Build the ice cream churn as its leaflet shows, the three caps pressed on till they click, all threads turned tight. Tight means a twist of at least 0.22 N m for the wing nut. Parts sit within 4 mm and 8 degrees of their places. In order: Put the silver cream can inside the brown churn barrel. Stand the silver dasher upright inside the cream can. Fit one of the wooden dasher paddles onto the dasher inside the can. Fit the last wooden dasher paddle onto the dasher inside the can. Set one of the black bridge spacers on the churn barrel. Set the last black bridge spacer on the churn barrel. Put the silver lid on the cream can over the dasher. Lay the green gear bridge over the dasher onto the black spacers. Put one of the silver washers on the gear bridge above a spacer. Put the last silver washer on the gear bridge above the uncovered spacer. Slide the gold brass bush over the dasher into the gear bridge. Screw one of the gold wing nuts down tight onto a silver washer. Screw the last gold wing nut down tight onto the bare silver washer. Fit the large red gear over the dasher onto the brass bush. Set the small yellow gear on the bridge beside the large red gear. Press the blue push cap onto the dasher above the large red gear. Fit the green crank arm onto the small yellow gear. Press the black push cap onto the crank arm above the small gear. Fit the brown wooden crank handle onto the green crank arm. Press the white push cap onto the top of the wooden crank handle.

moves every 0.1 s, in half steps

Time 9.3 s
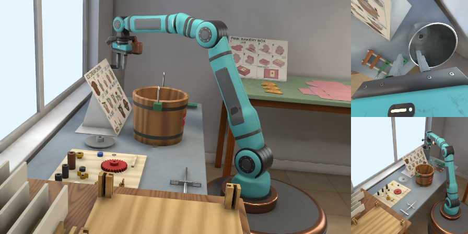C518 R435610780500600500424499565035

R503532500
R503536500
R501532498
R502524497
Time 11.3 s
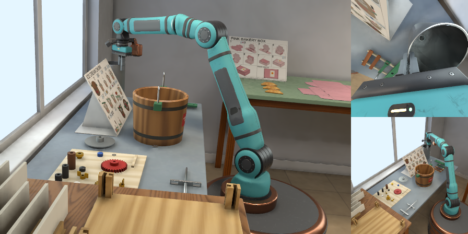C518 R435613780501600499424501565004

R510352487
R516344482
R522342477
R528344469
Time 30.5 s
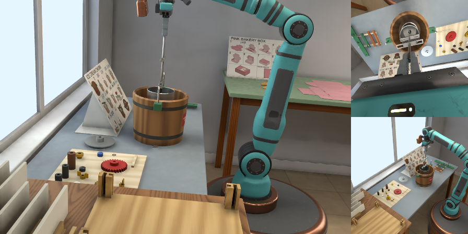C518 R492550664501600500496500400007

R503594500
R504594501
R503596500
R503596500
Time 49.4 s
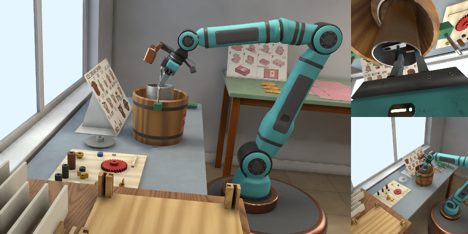C518 R491600655455589500495498400030

R552460506500500500500
R582480531
R596498559500502497500
R596512579
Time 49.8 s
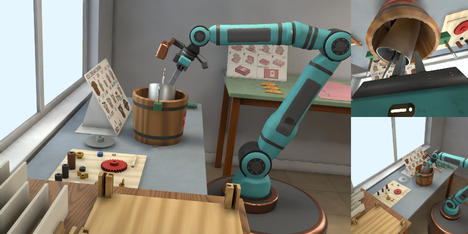C518 R505597662456590500495497400022

R585522590501502496500
R569530596
R557534597502502494500
R547538602
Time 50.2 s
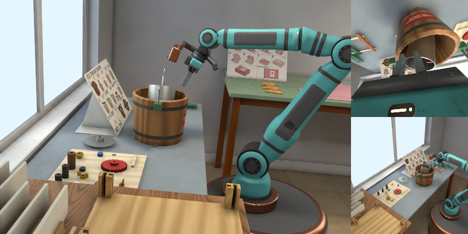C518 R517603679458591500494498400022

R536542609502502494500
R529548616502502494500
R520554624502504494500
R512560631502504494500
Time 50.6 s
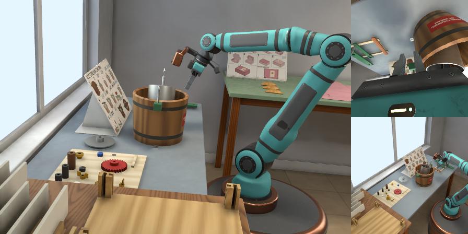C518 R522611699460592501493498400022

R503566634502504494500
R494572635502502494500
R485578631502502494500
R479584626502502494500
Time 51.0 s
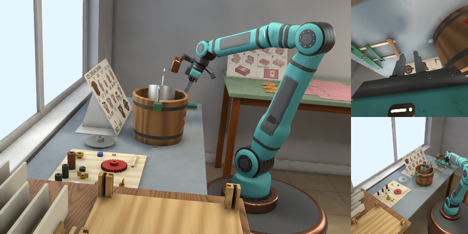C518 R520624722463593502492498400022

R474590615504502495500
R472594601504502495500
R477592578502502497500
R481584553
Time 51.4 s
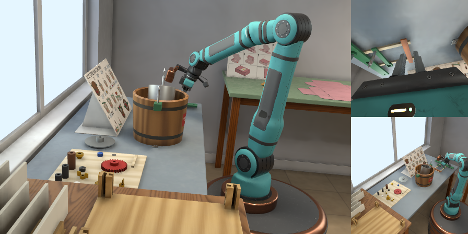C518 R516641739465594503491499400022

R489566529501502498500
R496546512
R500524503
hold
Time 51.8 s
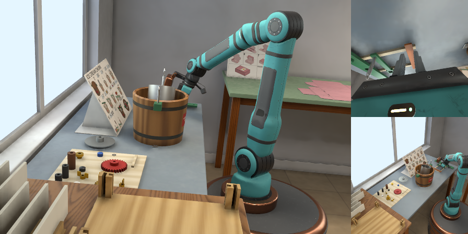C518 R515649742466594503490500401022

R501500498
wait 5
R500498497
hold
hold
hold
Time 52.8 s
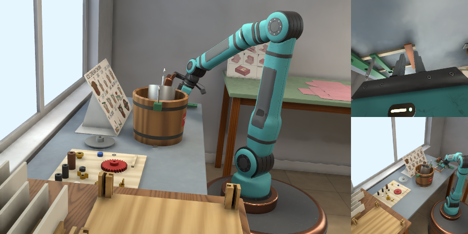C518 R514649742466594503490500401022

R501496498500500500512
hold
hold
hold
R501502498
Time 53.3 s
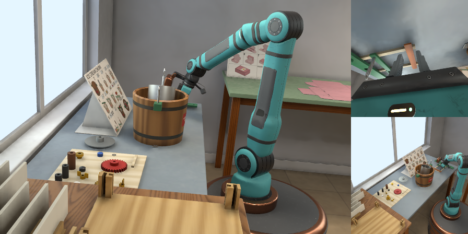C518 R514649742466594503490500401034

R501512498
R501522498
R500532500
R498536499
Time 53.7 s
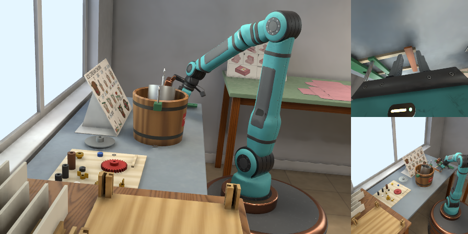C518 R514653742466594503490500400034

R500534497
R501522498
R502510497
hold
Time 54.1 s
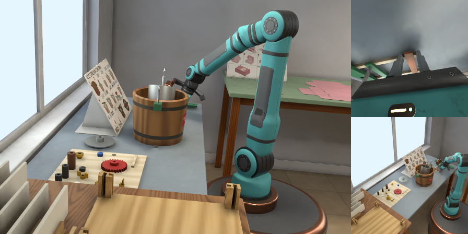C518 R514657741466594503490500401034

hold
hold
R500498500500500500486
hold
hold
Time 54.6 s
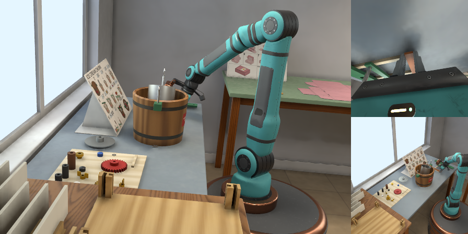C518 R514657742466594503490500401021

hold
R501492498
R501480498
R504460495503498500500
R514436485504490495500
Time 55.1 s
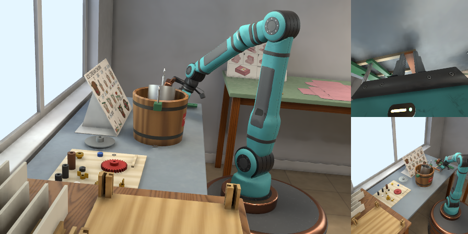C518 R514653741466594504491500400022

R523414469508482489500
R536398452510472480500
R546390437515466474500
R556392427514458468500
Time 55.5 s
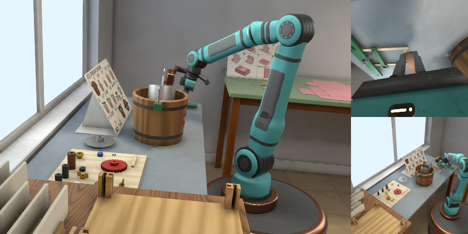C518 R521636733478597505509508401022

R560394422513454465500
R562396419510452463500
R563398418507452463500
R565400416505454464500
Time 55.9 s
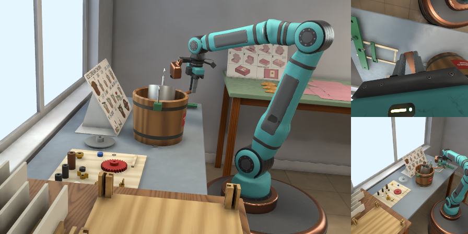C518 R532617718498600509539509408022

R562406416502456467500
R556416424500464473500
R546430434500474480500
R532448449498484486500
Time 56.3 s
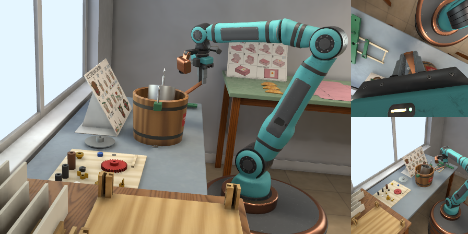C518 R541603706511599511558503419022

R517466463497490490500
R499482472
R485488476497498500500
R477480481494500508500
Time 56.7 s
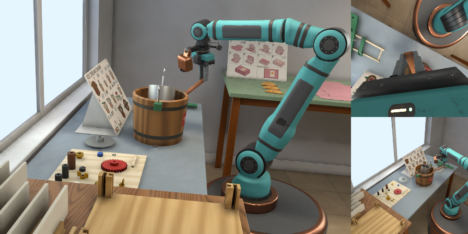C518 R540599700513599510561500421022

R471462479487500518500
R461442469477500528500
R446428455470500537500
R432428444468500543500
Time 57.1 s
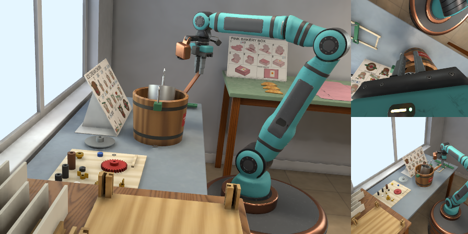C518 R532589694496600496561500421022

R422434440467500545500
R421450439468500543500
R429466445470500537500
R447482458479500529500
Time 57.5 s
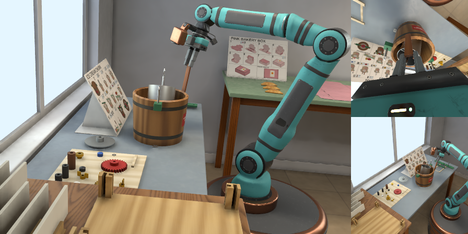C518 R519581684472593478561500421022

R464490471486500519500
R482496484
R492498494496500505500
hold
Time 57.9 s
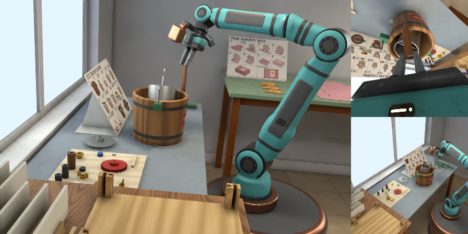C518 R515581681466590474561500421022

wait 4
R503500500
hold
hold
hold
R509490504500500500490
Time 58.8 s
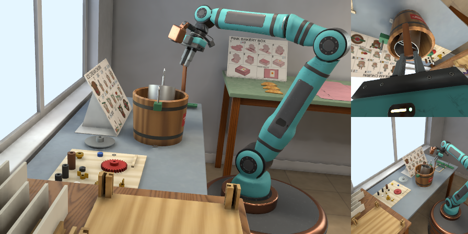C518 R516581681466590474561500421022

R518480506500504500490
R535464493500512500490
R549454477501520498500
R550448460502528497500
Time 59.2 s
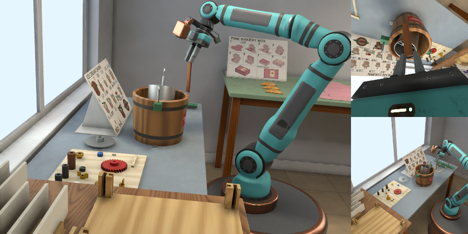C518 R522575679464591477554500416021

R534448451501534498500
R488454456501540498500
R438464469500548500500
R391474486499556502500
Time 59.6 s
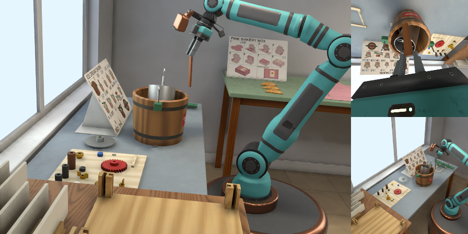C518 R518567672461591488530501405021

R367482498498560506500
R369490505500552507500
R387496508500540507500
R420502508498526506500
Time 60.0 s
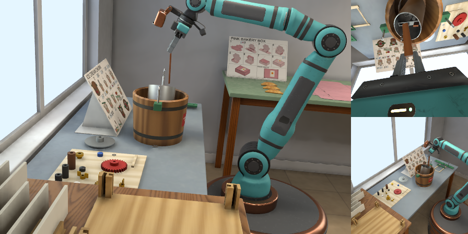C518 R496566673457590500500500400021

R451508506499514504500
R478508503
hold
hold
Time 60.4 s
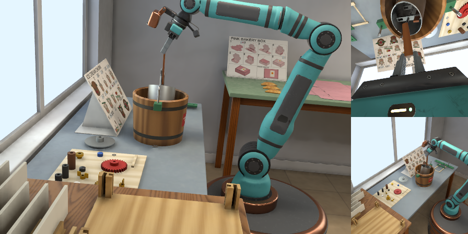C518 R491567674456590502496500400021

hold
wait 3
R513498500
R524498501499502502500
R533498512493500502500
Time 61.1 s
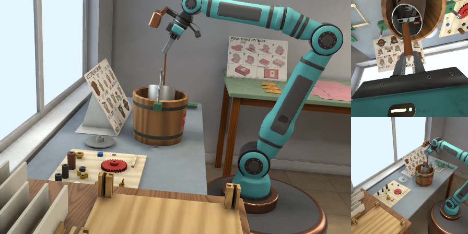C518 R494567674455589502496500400021

R533500527486500502500
R523504542482500501500
R518504550479500502500
R511506553478500503500
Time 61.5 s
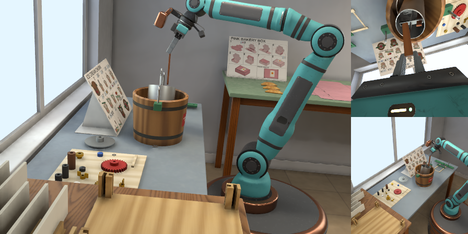C518 R498568681454588491496488401021

R506506552478500503500
R499508552478500503500
R495508551478498503500
R488506543482498504500
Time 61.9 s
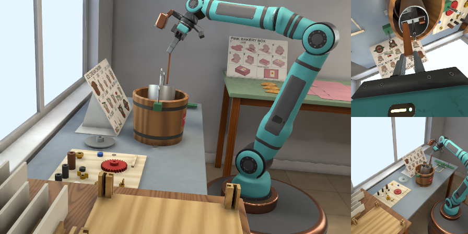C518 R497570690452585478497474404021

R482504534486500502500
R480502520492500501500
R481500509
R489500502
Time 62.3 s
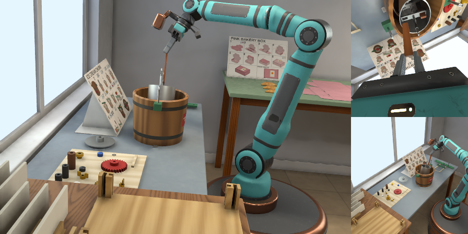C518 R493570694452584474498469405021

R496498499
hold
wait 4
R498514493
R491530488500500497500
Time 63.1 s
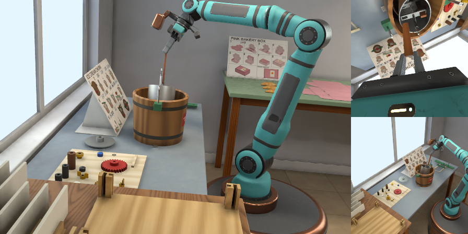C518 R493571694452583474498469405021

R487548483499498494500
R486554482499498494500
R489552484498498496500
R494542485500498497500
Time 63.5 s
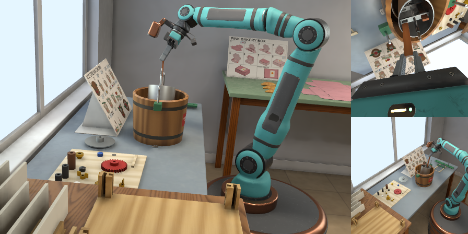C518 R490580691455585473498468405021

R497530490
R502520491
R502512497
hold
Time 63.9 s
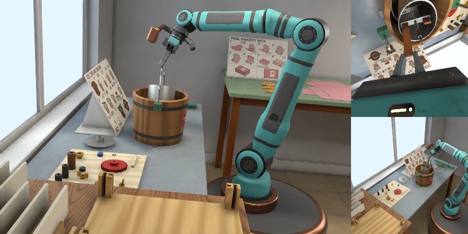C518 R490585689455585473498468405021

hold
R501498498
hold
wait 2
R502512494
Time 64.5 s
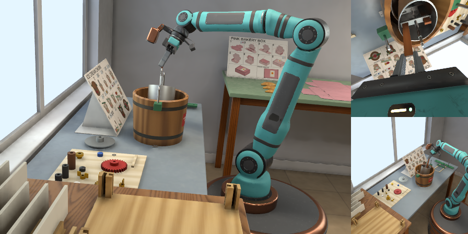C518 R490585689455585473498468405021

R503526490
R505542484
R505550479502502501500
R508554476502502504500
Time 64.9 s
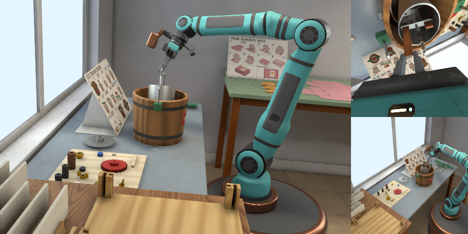C518 R490592687455585473498469405021

R511554476504502505500
R511554476
R508552476503500502500
R504546481
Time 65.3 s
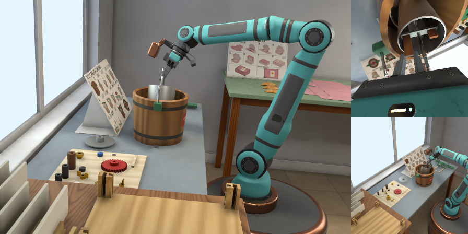C518 R491601683453585475498470405021

R502536487
R502524491
R500518493
R502516494
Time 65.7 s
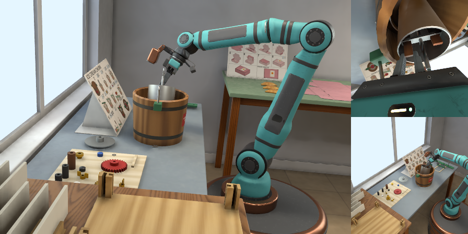C518 R491608681453585475498471404021

R501514496
R501510496
hold
hold
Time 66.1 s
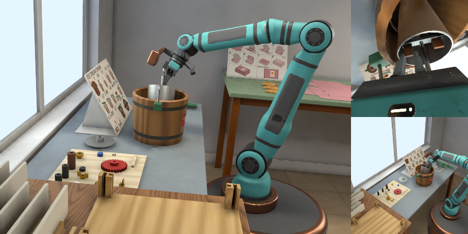C518 R491610680453585475498471404021

hold
hold
R501500498499500502510
hold
R502494501
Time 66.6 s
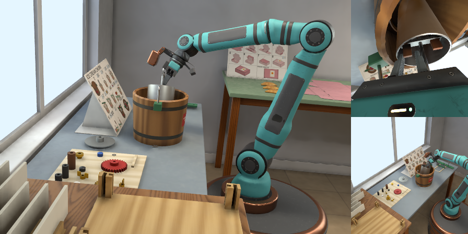C518 R491610680452584474499470405028

R501482506
R503470510
R503458512500502500494
R505454514500502500500
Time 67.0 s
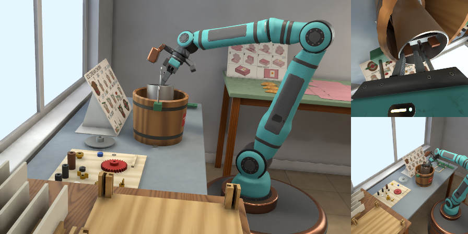C518 R491605682453584475498471404023

R509456514
R526464512
R546474509
R560476500500496503500
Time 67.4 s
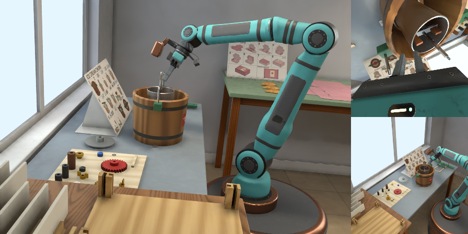C518 R496599684452584475498470405022

R567478487499488504500
R558482476498478509500
R543486462499464514500
R525490456500456517500
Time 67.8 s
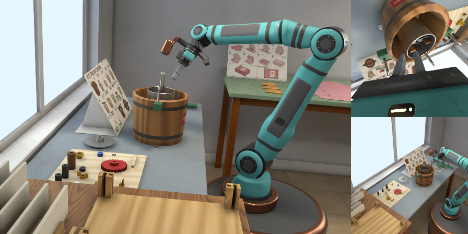C518 R506596679451581467515471406022

R513490452499450519500
R501494451499450519500
R492496450496450519500
R485500449497454518500
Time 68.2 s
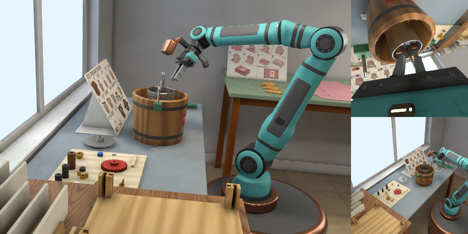C518 R506595671454576454542473413022

R478502449496460515500
R477504458497472510500
R479502467498484506500
R485502479
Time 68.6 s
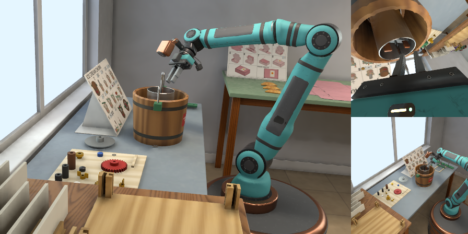C518 R501596663459572444561476424022

hold
hold
hold
hold
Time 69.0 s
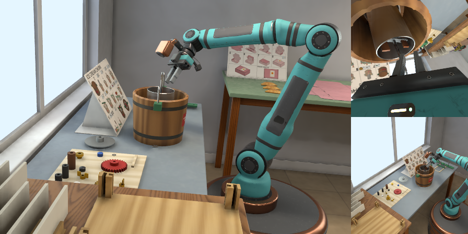C518 R501597662459572444561476424022

hold
hold
hold
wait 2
R503486510500504497500
